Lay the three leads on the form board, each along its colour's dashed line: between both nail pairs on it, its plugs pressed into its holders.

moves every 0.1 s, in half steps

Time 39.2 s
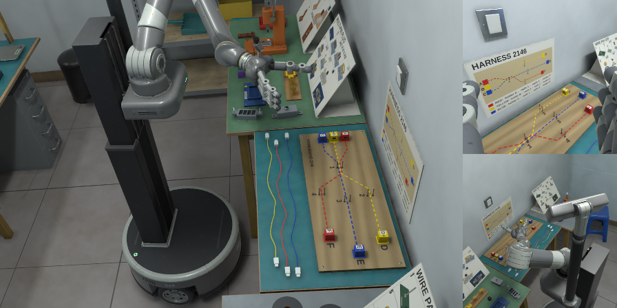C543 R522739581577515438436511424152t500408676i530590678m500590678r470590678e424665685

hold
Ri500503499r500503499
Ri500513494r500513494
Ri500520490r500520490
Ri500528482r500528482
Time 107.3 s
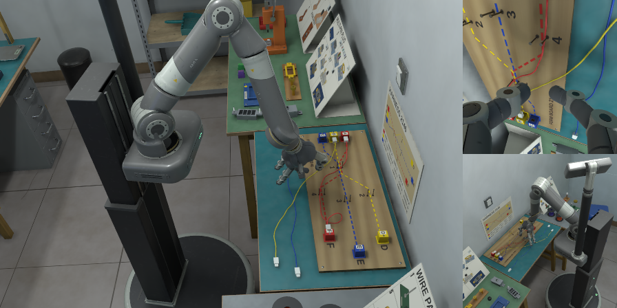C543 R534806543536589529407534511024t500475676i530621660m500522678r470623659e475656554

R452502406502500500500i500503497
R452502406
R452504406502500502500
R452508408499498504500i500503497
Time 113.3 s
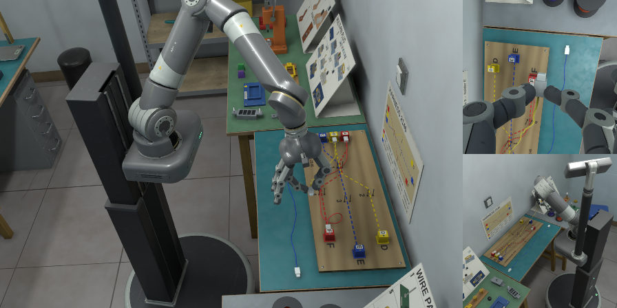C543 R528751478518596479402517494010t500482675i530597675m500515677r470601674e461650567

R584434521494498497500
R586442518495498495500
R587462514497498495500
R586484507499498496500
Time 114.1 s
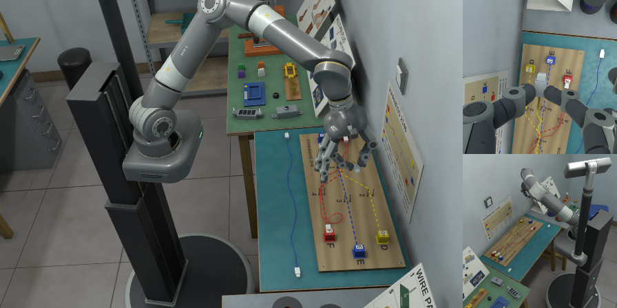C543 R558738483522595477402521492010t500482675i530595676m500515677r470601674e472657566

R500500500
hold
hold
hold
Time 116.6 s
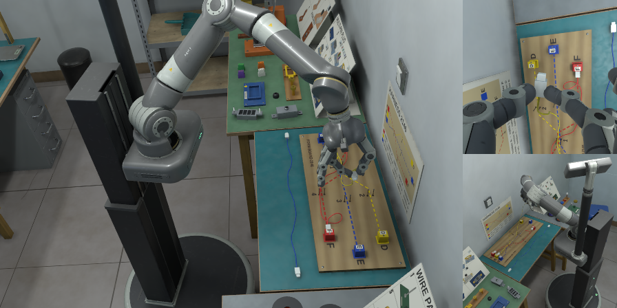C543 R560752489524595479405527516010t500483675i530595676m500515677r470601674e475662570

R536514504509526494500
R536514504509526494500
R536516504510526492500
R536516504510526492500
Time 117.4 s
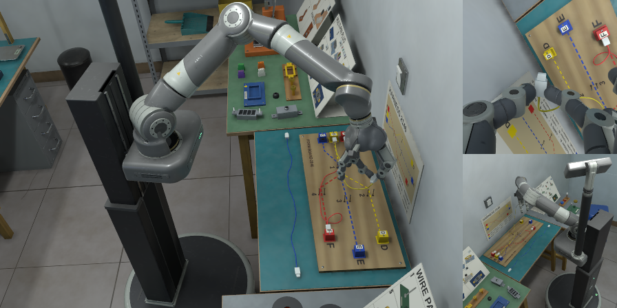C543 R575759491526595483423530556010t500483675i530595676m500516678r470601674e485672566

R534514504509526494500
R536516504509526494500
R536516502510526492500
R534514502510528492500
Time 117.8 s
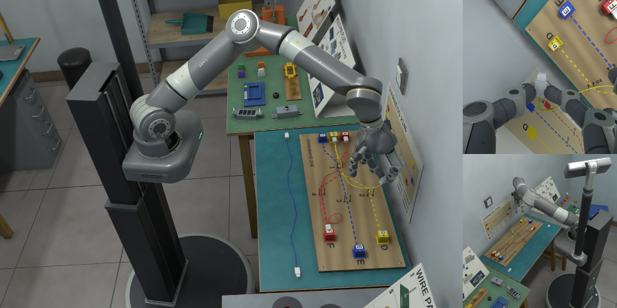C543 R583763492527595485438529573010t500483675i530595676m500516678r470601674e490677563

R534514504509526494500
R536514504509526494500
R536514504510526492500
R532514504507524493500
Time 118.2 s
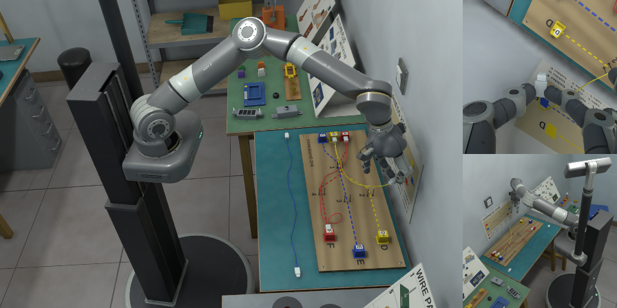C543 R591766493529595486456526586010t500483675i530595676m500516678r470601674e493682560

R524510502505518495500
R516508503505512497500
R508502501503506496500
R502500500
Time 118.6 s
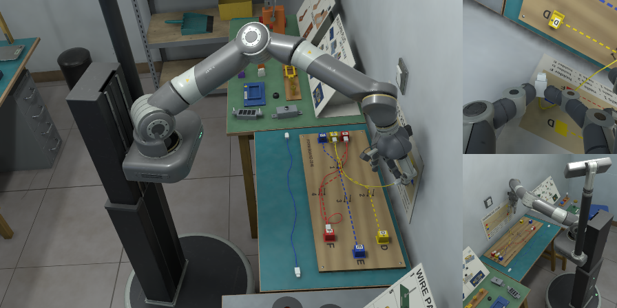C543 R595768493530595486466524591010t500483675i530595676m500516678r470601674e495685559

hold
hold
hold
R498514498
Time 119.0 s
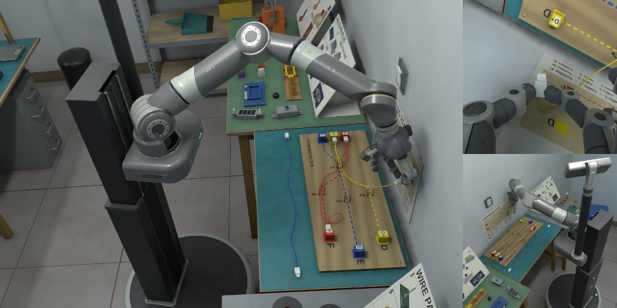C543 R595768494530594486466524591010t500483675i530595676m500516678r470601674e495684559

R498528498
R499536496500498502500
R497534495500494502500
R491526494498486502500
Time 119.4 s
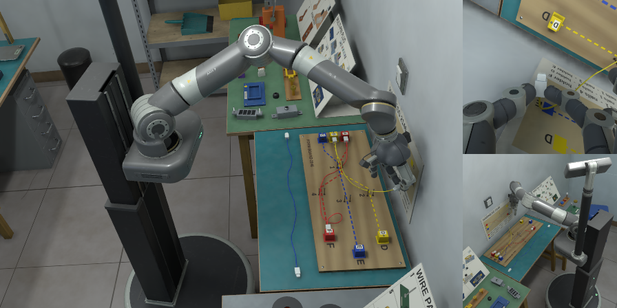C543 R595775493529595487464524590010t500483675i530595676m500516678r470601674e497687559

R485518495497478504500
R481514494497472504500
R479516492497468504500
R479516494497466504500
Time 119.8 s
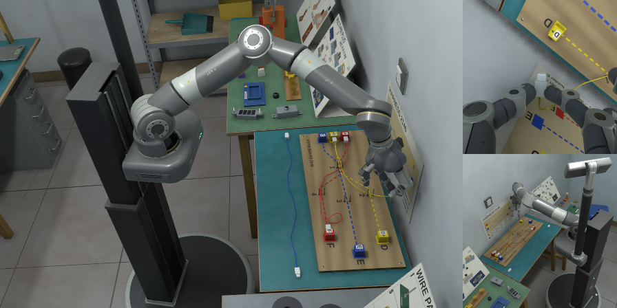C543 R591778492529595490446525580010t500483675i530595676m500516678r470601674e496686557

R479516494495466503500
R479516494495468503500e501498494
R479516492497468504500
R481516493497468504500
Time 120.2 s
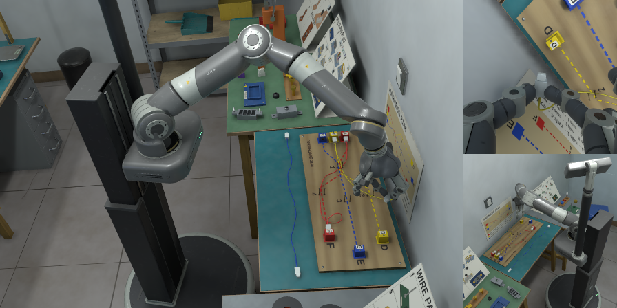C543 R586782490529596495427525563010t500483675i530595676m500516678r470601674e496685556

R479516492497468506500
R478516496495466505500
R481516494495466503500
R481516494497468504500
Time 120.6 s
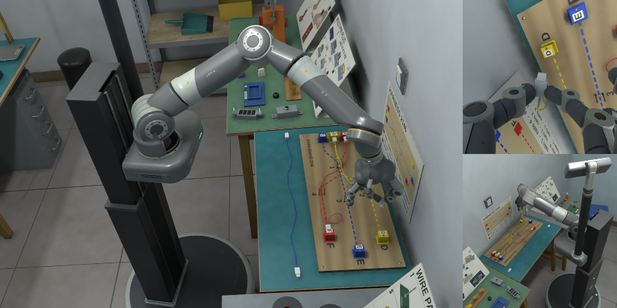C543 R582786489527596499412525541010t500483675i530595676m500516678r470601674e496684553

R479518492497468504500
R479516492495468503500
R479516494495468503500
R481516494497466506500
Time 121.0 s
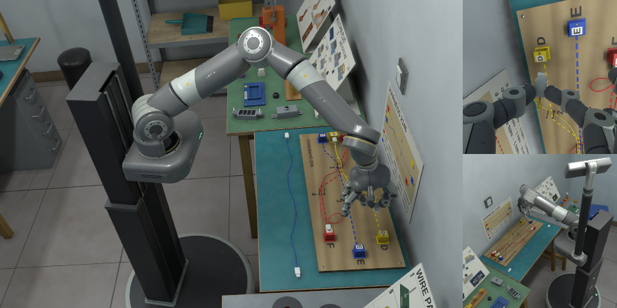C543 R577789488524597502404523517010t500483675i530595676m500516678r470601674e497683550

R481518494497466506500
R479516492497468504500
R479516494495468503500
R479516494495468503500
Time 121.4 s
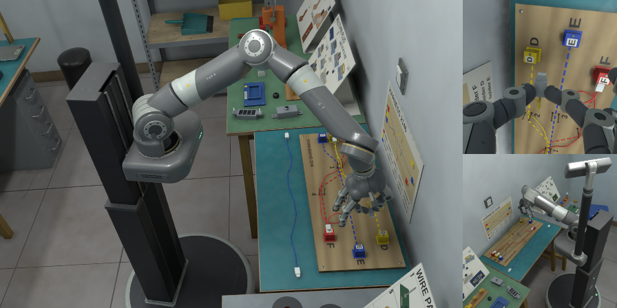C543 R573793486520598505402520492010t500483675i530595676m500516678r470601674e498684548

R481518494497468504500
R481516494497468506500
R481516493495466505500e507512497
R483520495495468505500e508516499
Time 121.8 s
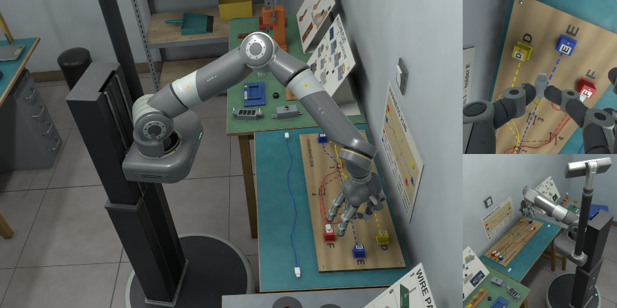C543 R568797485515599506407516466010t500483675i530595676m500516678r470601674e499685546

R489524496497474506500
R514530501497496508500
R537536507496518509500t500515493m500482493
R549540511496530511500
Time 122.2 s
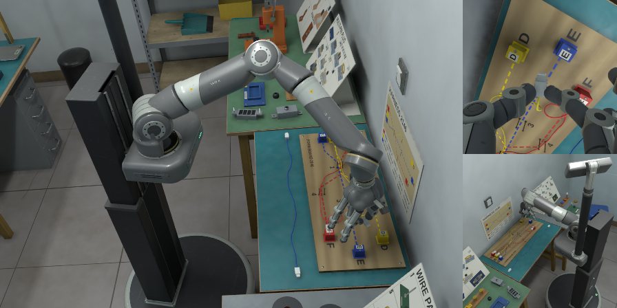C543 R571804485509599505408510462010t500483675i530595676m500516678r470601674e502693545

R551538509496532509500
R549534509497532508500
R545534508499532508500
R537534509499528506500
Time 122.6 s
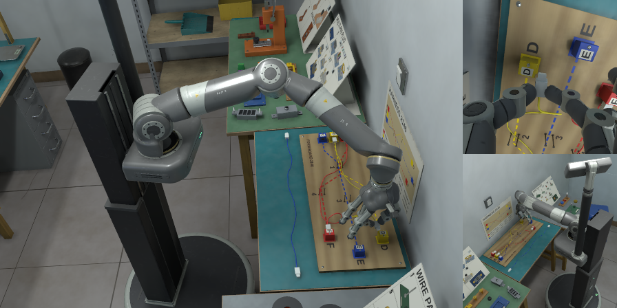C543 R581812487502600501401502485010t500483675i530595676m500516678r470601674e506707541

R526532503499522504500
R514528501500516502500
R507526497500512500500
R504516499498506498500
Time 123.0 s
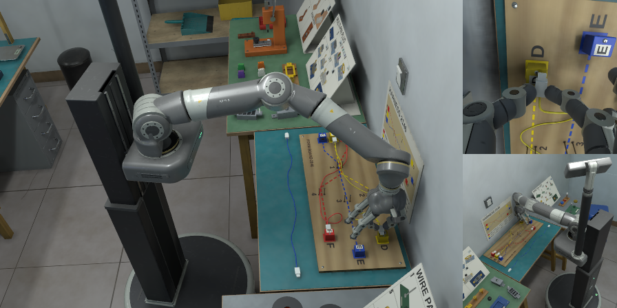C543 R585818488499600500400499499010t500483675i530595676m500516678r470601674e508715537

hold
hold
hold
R500504500t500512495m500484494r500499500
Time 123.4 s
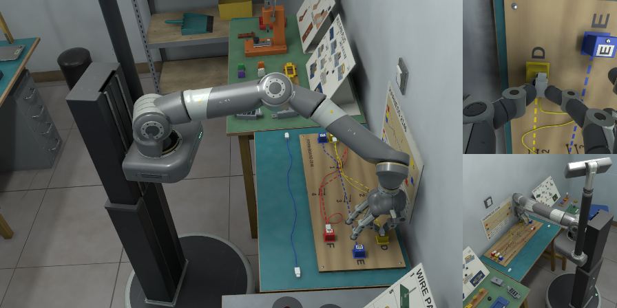C543 R585819487500600500400500500010t500483675i530595676m500516678r470601674e508715538

R500506500502502500500t500509496m500489496
R500508500t500506498m500492498r500499500
R500508498t500504499m500493498r500497501
R498508500t500503499i500502499m500494498r500498501
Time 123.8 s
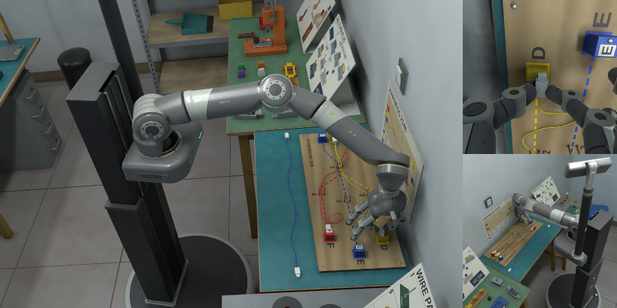C543 R586820487500600500400500500011t500483675i530595676m500517678r470599675e508716537

R498510500t500502499i500505498m500495498r500501499
Rt500501500i500509496m500496499r500506497
Ri500511495r500509495
R498510500500500500500i500510494m500496499r500510494
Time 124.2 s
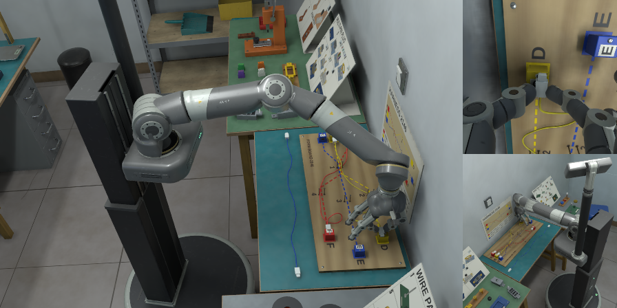C543 R586820488500600500400500500012t500483675i530603673m500518678r470603673e508716537

Rt500500501i500509494r500509495
Ri500507495m500497499r500508495
Rt500502499i500507495m500492497r500506496
Rt500513495i500503498m500475489r500502498
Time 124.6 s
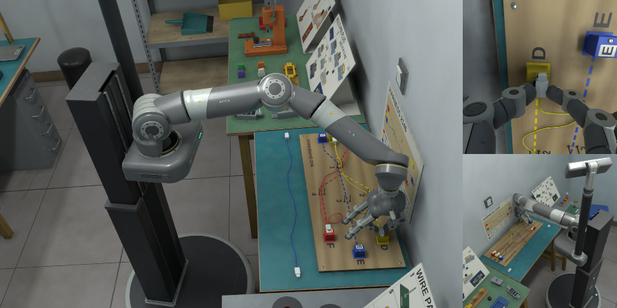C543 R586820488501600500400501500012t500483675i530612667m500518678r470612667e508715538

Rt500525487i500498502m500457475r500497502
R498510500t500533481i500493505m500448464r500492505
R498508500t500533481i500492505m500449465r500492505
R499494504i500492505r500492505
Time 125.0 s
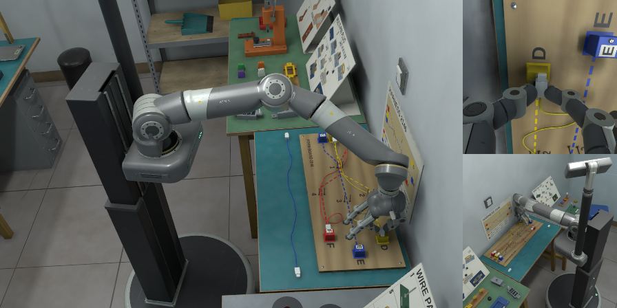C543 R586820487501600500400501500008t500484674i530609669m500516677r470609669e508715538

R499482514i500492504r500492505
R502484535i500492504r500492504
R505496552
R505518541i500494503
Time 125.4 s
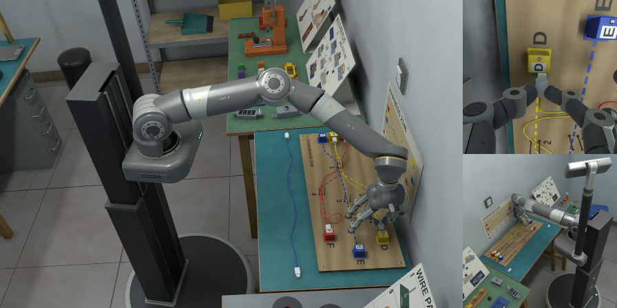C543 R586818494501600500400501500008t500484674i530599674m500516677r470598675e507713542

R503532519r500497501
R498534502
R498528498
R500518498
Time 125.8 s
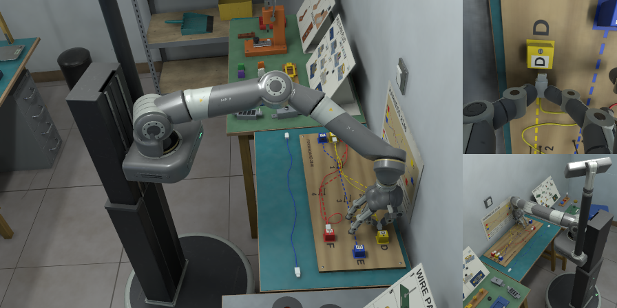C543 R586824497500600500400500500008t500484674i530595676m500516677r470595676e508717543

hold
hold
hold
R503498496501498496500
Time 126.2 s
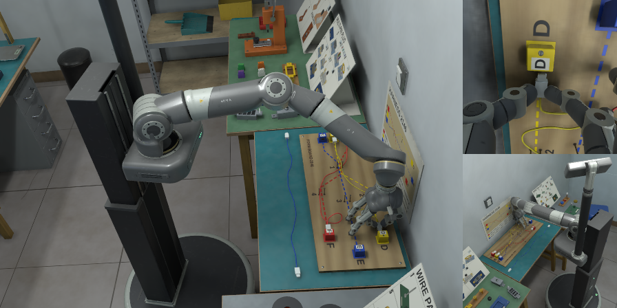C543 R586825496500600500400500500008t500484674i530595676m500516677r470595676e508718543

R503498492499496492500
R501498492
R499498494
R499500492500500498500
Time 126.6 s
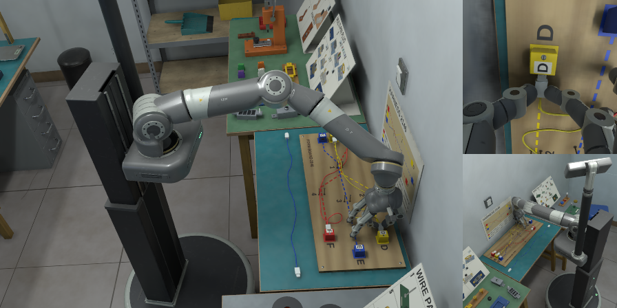C543 R587825495504600500400504499008t500484674i530595676m500516677r470595676e508716543

R499500492
R499500492
R500502490
R498504487
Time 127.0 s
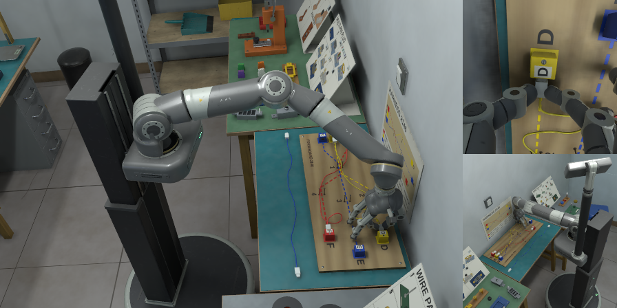C543 R587825494505600501400505498008t500485674i530595676m500516677r470595676e508716542

R499504486
hold
hold
R501504484499500506500
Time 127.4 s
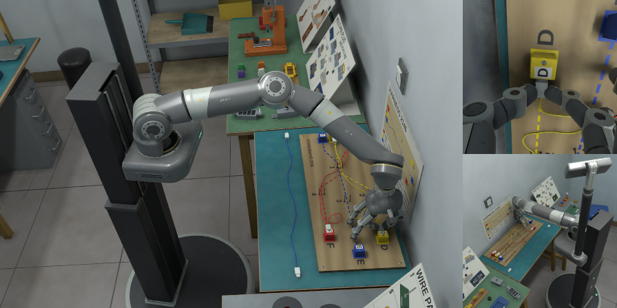C543 R587825494505600501400505498008t500485674i530595676m500516677r470595676e508716542

R501504482500500510500
hold
hold
R498504489497500491500
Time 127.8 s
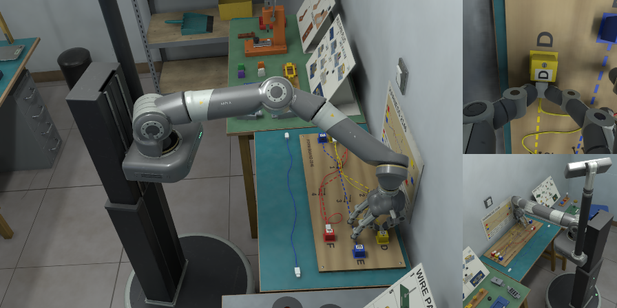C543 R587825493500600501400500498008t500485674i530595676m500516677r470595676e508719538

R496504489499500484500
R496502487498500487500
hold
R501504486499502504500
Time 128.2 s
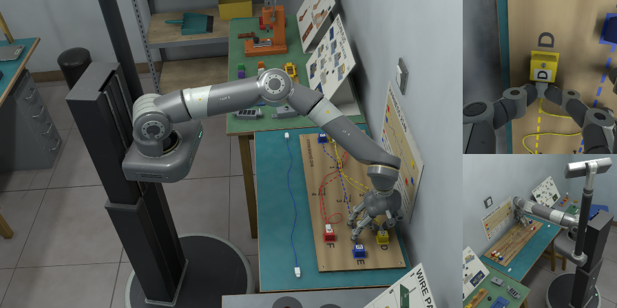C543 R587825493508600501400508498008t500485674i530595676m500516677r470595676e507715543

R501504482499502508500
R500506480499500506500
R498506477
R499506473
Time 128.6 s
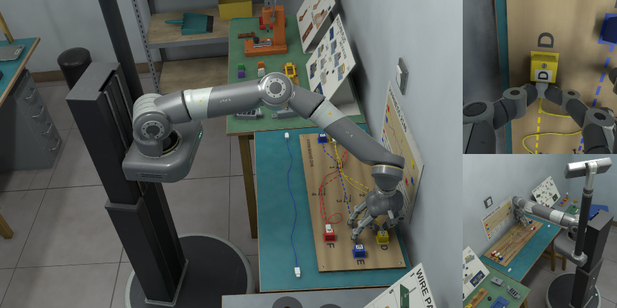C543 R587825493504600501400504498008t500485674i530595676m500516677r470595676e508717541

R499506473
R499506473
hold
hold
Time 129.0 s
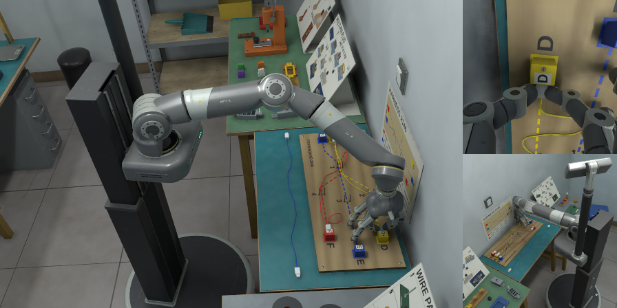C543 R587825492504600501400504498008t500485674i530595676m500516677r470595676e508717540

R498504487t500530483i500499500m500451467r500499501
R499502496t500526487m500457474
R498502502t500523489m500461478
R499502508t500521490m500464480
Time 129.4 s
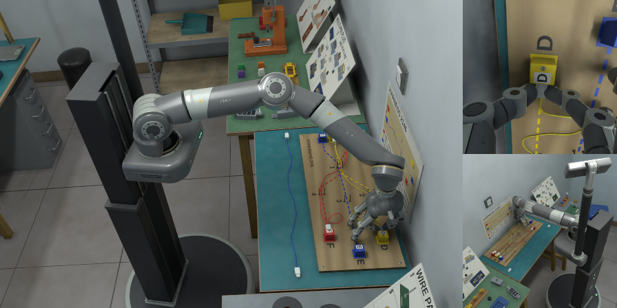C543 R587825492504600501400504499008t500484674i530594676m500516677r470595676e508716541

R499502508t500520491m500466482
R501502508t500519492m500468484
Rt500518492m500469484
Rm500470485
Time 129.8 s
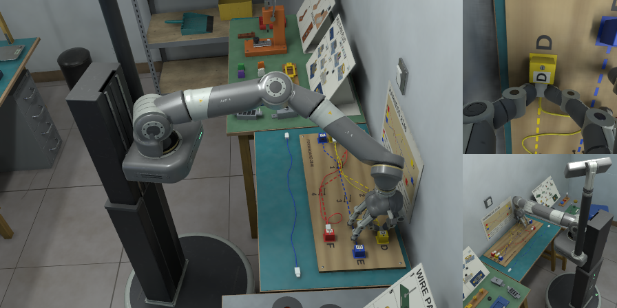C543 R587825492504600500400504499009t500484675i530594676m500516678r470594677e508716542

R500500500500500500500t500518492m500471485 B500500500
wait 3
Rt500515493m500475488
Rt500506498m500489496
Rt500499500m500501500
Rt500498500m500502500
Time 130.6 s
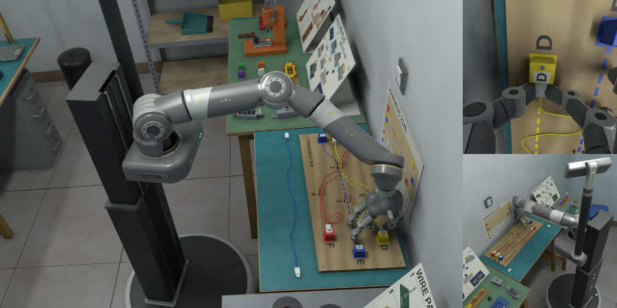C543 R587825492505600500400505499012t500482675i530594676m500517678r470594677e508716542

Rt500497500m500503500
Rt500496500m500503500
hold
Ri500502499m500502500r500502499
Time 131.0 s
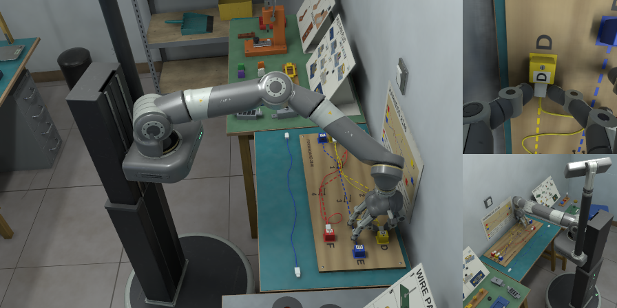C543 R587825492504600500400504499019t500479675i530594676m500520678r470594677e508716542

Rt500498500i500515492m500502500r500516491
Rt500498501i500520489r500520488
R500498500t500498501r500520487
R499482504t500498501i500514490r500515490
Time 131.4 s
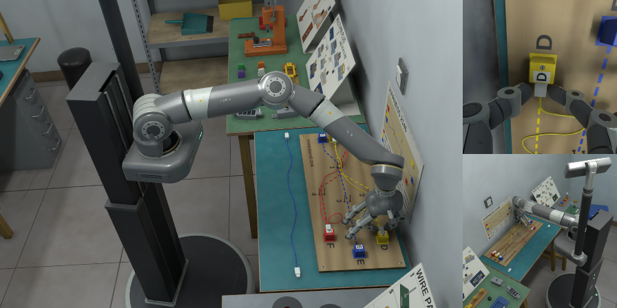C543 R587824492504600500400504499022t500477676i530613666m500522678r470614665e508716542

R499462508i500512491r500510493
R490452523505500497500i500510492r500508494
R476456540510502492500
R464462563513502484500
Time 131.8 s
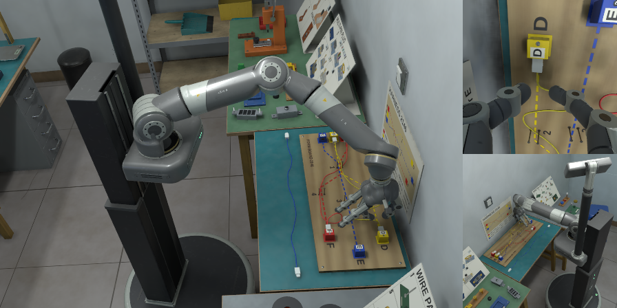C543 R583815499510599505400510500023t500476676i530624658m500522678r470624658e506706547

R453470579518504481500
R448474586520504481500r500501499
R448474586520504481500
R450476588518504481500
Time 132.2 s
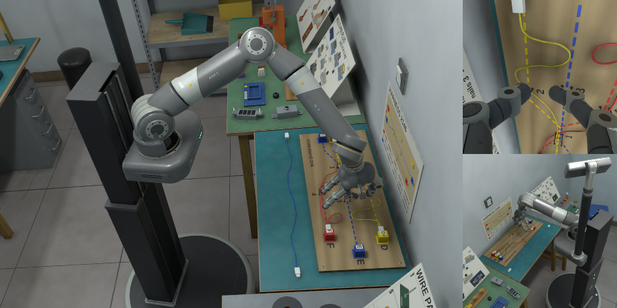C543 R573809518526595518403525506023t500476676i530624657m500522678r470624658e497687557

R450480588517502483500
R450484588515502486500e459446527
R450488588512502490500i500501500e459456533
R449494592509500496500
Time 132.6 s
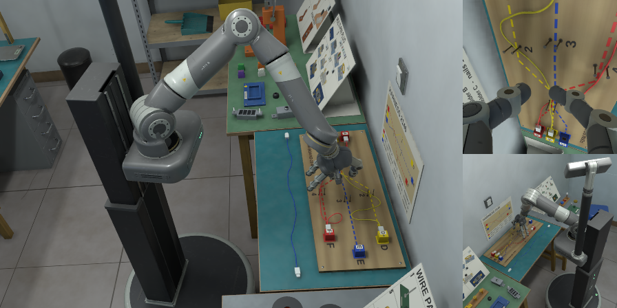C543 R561806538536590527407534510023t500476676i530625656m500522678r470623658e487673564

R451500593506500499500r500502498
R453502591
R453502593502500500500i500501499
R450502595
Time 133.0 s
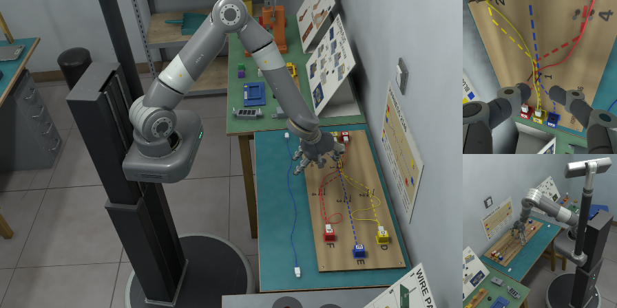C543 R551806559536589529407534511023t500476676i530623658m500522678r470623659e478667573

R451502593502498500500e456484543
R453504593502498502500i500502498e455488545
R453508593497500506500
R455512592492500509500
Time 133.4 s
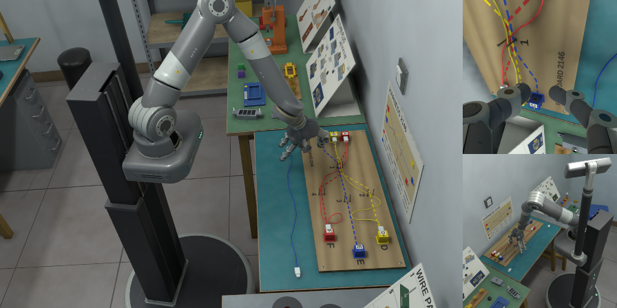C543 R540807579534590528406532511023t500476676i530623659m500522678r470623659e467664582

R455516592490498512500
R458520588487496516500i500503497
R463520581485498518500e467516549
R465522579484498520500e464530563
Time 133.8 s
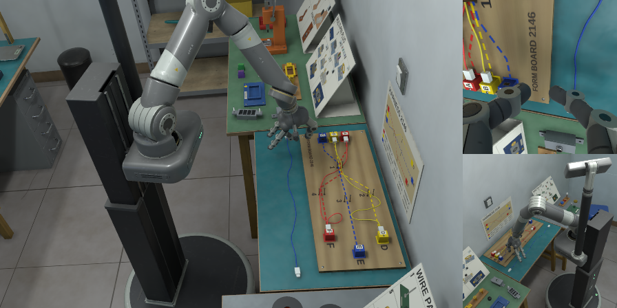C543 R530812598522596519403521506023t500476676i530623659m500522678r470623659e459664592

R465524581484498520500e459542572
R463524581482498519500e456552575
R461524582480498521500e454558573
R463526581482498519500e464562565
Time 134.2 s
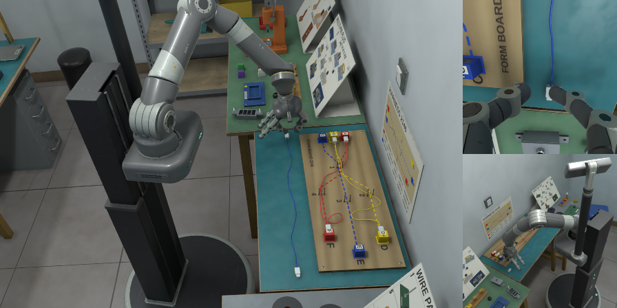C543 R521817616507600505400507502023t500476676i530622659m500522678r470623659e449675607

R473534562487500514500
R483540538492500511500
R491540517
R497534504
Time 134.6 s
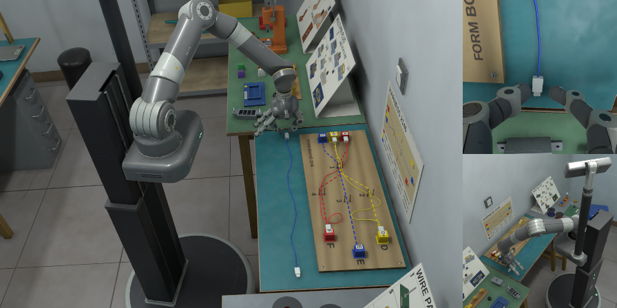C543 R518825623501600500400501501023t500476676i530622659m500522678r470623659e447686615

R500518500
hold
hold
R498500498
hold
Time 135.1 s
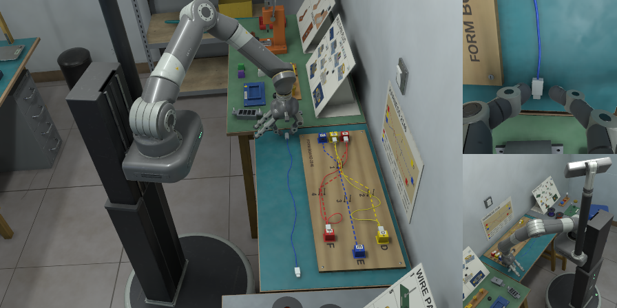C543 R518827623501600500400501501023t500476676i530622659m500522678r470623659e448687615

R500504498
R502508498
R502510498498502500500
R502510498
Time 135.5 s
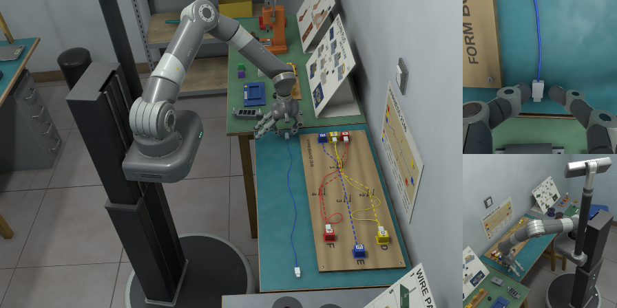C543 R518828622501600500400501502023t500476676i530622659m500522678r470623659e449688616

R500510500
R500508500
R500508500
R500508500
